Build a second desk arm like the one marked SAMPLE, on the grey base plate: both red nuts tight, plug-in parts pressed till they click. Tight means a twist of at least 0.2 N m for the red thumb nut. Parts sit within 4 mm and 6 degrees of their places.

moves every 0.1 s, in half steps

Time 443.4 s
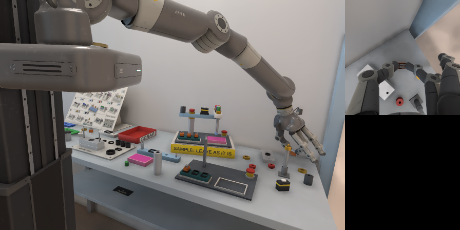C513 R631586469538592508544490411015t500478674i530598675m500517676r470603673e525478426

Ri500496501r500500499
Rt500507498m500489496r500501499
R500498500i500497501r500498501
Rr500495502
R500498500
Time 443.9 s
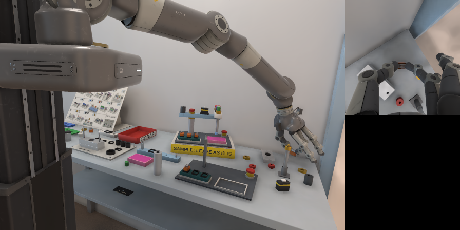C513 R632586469538592508544490411015t500478675i530594676m500517677r470599675e525478426

hold
Rr500497501
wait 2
R500506498500488500500
R500516498500474500500
R499524496500468502500t500508498m500487495
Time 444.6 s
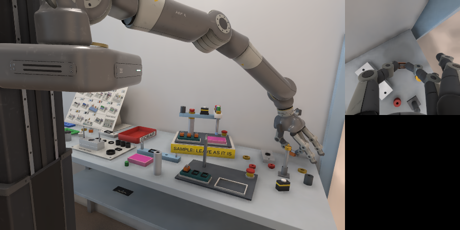C513 R631588469537592511552489415015t500478675i530594676m500517677r470595676e526478424

R497528496500470502500t500510497m500484494
R498526498502480500500t500512496m500481492
R498522500502492500500t500514495m500478490
R500514500t500516494m500475488
Rt500511496i500499501m500482493r500498501
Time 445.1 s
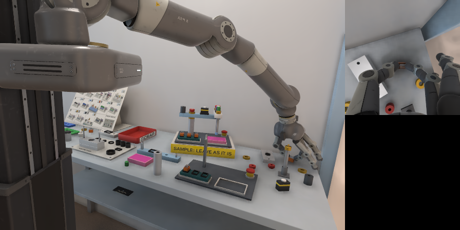C513 R631594469534592517565490425014t500479675i530594676m500516676r470595676e529483420

Rt500506498m500489496
hold
hold
R500502500i500501500
hold
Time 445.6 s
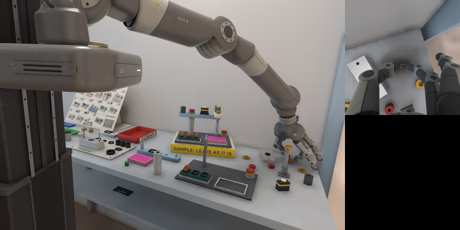C513 R631594469535592518565490424015t500479675i530594677m500517677r470594677e529483420

R500502500
R500506500
R498510498500498500500
R500510500i500500499r500501500
R500512500t500510497m500485494
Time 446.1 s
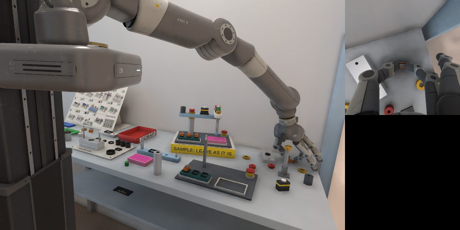C513 R631595469535592518565490425015t500478675i530594677m500517676r470594677e529485419

R500500500t500512496m500482493
Rt500514495m500480492
R500502500m500480491
Rt500514495m500479491
hold
